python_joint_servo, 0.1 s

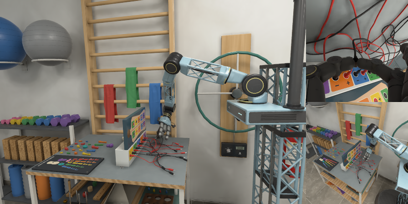R joints 10 68 -39 101 -91 -73 -32, 652 -266 887, 33 52 -79, -40 83 38, 4, tips 0 -17 159, 30 95 176, 0 10 161, -30 96 176. Torso joints 664. Camera 542 1211 1394, 10 -98 -15, -99 -10 -4
arm.servo_j([0.173, 1.193, -0.680, 1.768, -1.589, -1.272, -0.553])
arm.gripper.move(0.004)
arm.move_thumb(0.000, -0.017, 0.159)
arm.move_index(0.030, 0.095, 0.176)
arm.move_middle(0.000, 0.010, 0.161)
arm.move_ring(-0.030, 0.096, 0.176)
torso.move(0.664)

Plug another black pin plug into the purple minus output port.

arm.servo_j([0.222, 1.203, -0.653, 1.751, -1.446, -1.210, -0.390])
arm.gripper.move(0.000)
arm.move_thumb(0.000, 0.001, 0.147)
arm.move_middle(0.000, -0.018, 0.141)
arm.move_ring(-0.030, 0.095, 0.176)
